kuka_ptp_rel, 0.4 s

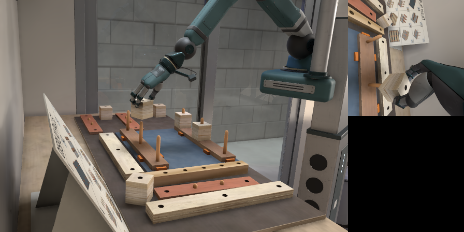R joints -59 42 101 -10 -43, 401 544 193, 49 2 -87, -3 100 1, 50, tips 15 12 124, 24 77 125, 7 77 125. Torso joints 732. Base. Camera -357 1334 414, 60 -77 -24, -78 -62 5

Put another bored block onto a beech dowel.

PTP_REL {A1 -0.09, A2 1.31, A3 -0.21, A4 -1.09, A5 0.06}
GRIP(35.2)
